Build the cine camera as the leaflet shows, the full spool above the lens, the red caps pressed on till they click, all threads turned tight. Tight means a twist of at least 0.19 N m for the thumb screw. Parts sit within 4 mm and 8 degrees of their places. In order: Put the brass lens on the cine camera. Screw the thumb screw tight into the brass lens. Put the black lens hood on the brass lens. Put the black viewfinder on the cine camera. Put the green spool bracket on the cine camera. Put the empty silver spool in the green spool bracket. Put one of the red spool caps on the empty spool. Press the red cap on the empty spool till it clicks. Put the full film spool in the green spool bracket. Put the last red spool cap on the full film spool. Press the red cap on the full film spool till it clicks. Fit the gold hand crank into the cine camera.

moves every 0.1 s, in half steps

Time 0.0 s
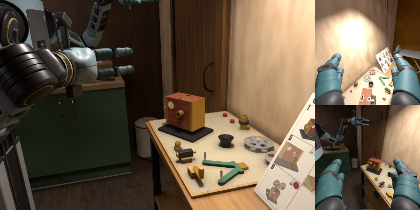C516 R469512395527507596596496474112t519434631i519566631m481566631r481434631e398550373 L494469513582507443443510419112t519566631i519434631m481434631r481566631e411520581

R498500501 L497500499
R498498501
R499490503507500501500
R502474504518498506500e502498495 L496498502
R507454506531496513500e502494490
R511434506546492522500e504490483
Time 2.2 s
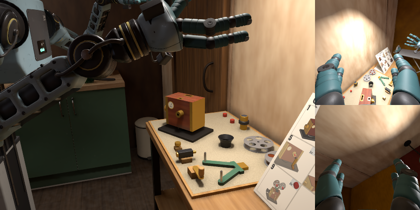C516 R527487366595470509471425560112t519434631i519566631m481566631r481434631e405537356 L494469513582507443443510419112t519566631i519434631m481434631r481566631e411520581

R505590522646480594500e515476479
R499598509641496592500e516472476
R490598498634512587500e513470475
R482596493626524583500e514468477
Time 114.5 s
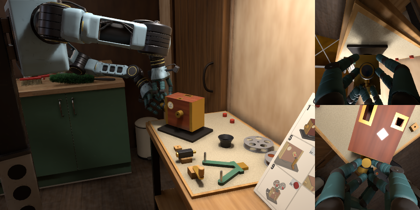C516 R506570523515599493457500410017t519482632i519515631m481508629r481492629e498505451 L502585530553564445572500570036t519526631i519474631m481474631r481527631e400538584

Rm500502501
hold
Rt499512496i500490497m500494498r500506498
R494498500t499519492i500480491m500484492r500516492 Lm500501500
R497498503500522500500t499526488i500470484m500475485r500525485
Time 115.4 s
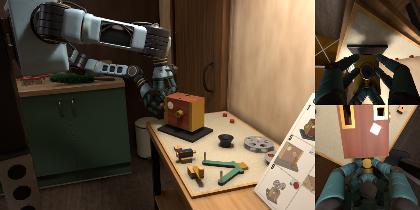C516 R507570525510599486420500440015t518484631i519515631m481505628r481495628e496507455 L502585530553564445572500570036t519526631i519474631m481474631r481527631e400538584

R505498507500574500500
hold
Lm500501500
hold
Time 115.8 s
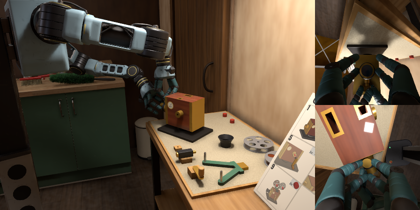C516 R508571525506599484409500460015t518484631i519515631m481505628r481495628e496508458 L502585530553564445572500570036t519526631i519474631m481474631r481527631e400538584

hold
Rt501521491i500473486m500482489r500518489
R493498499500496500500t501516494i500480491m500488494r500511494
R487498495500462500500t501513495i500485493m500493496r500507496
R483498490500424500500t501511496i500488495m500496498r500504498e507488480
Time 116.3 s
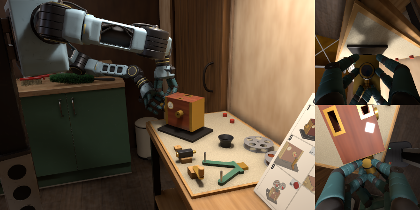C516 R508570525508599485413500451016t518483631i519515631m481506628r481494628e496508458 L502585530553564445572500570036t519526631i519474631m481474631r481527631e400538584

R479498487500390500500t500509497i500491497m500499499r500502499e509484466 Lm500501501
R480498483500382500500t500508497i500493497m500499500r500500499e510482463
R484498487500410500500i500494498m500501500r500499500
R486498493500448500500t499507498i500495499m500501501r500498501 Lm500501500
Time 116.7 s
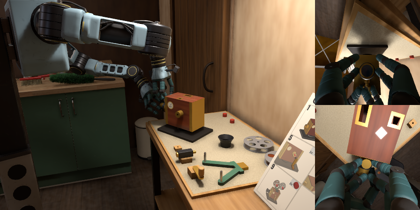C516 R506571523515599491449500414017t520482631i519515631m481507629r481493628e497505452 L502585530553564445572500570036t519526631i519474631m481474632r481527631e400538584

Rt499507498i500496499m500502501
Rt499507498i500497499m500502501r500498501
hold
Rt499506498m500502500
Rt499512496i501490496m500494497r500506497
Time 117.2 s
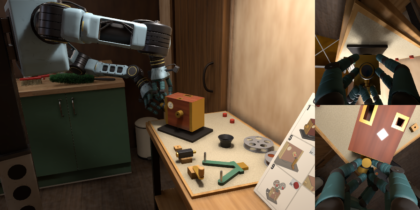C516 R506570523515599493458500409018t520482632i519515631m481509629r481491629e498505451 L502585530553564445572500570036t519526631i519474631m481473632r481527631e400538584

R494498500t499519492i501479491m500484492r500516492
R497498503500522500500t499525488i501470484m500475485r500525485 Lm500501499
R500498511500560500500t499525488i501470484
R505498513500598500500i501471484m500479487r500521487 Lm500502499
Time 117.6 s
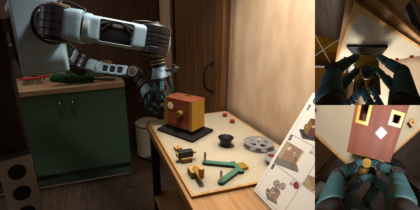C516 R506571524514599490444500417015t518484631i519514631m481505628r481495628e497505452 L502585530553564445572500570036t519526631i519474631m481473631r481527631e400538584

R509498516500622500500t500523489i501470484
R509498511500610500500i501470484
R505498507500574500500
hold
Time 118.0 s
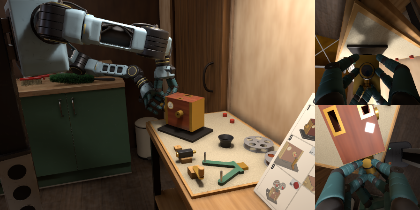C516 R508571525507599484410499457015t518484631i519515631m481505628r481495628e496508458 L502585530553564445572500570036t519526631i519474631m481474631r481527631e400538584

hold
hold
hold
Rt500521491i501473486m500482489r500518489
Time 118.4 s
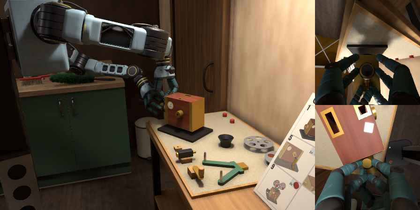C516 R508571525506599484409499459015t518484631i519514631m481505628r481495628e496508458 L502585530553564445572500570036t519526631i519474631m481474631r481527631e400538584

R493498499500496500500t500516494i501480491m500489494r500511494
R489498494500462500500t501513496i500485494m500493497r500507497
R483498490502422499500t501511497i500488496m500496499r500504499
R479498487502390499500t501509497i500491497m500498499r500502499e510484467
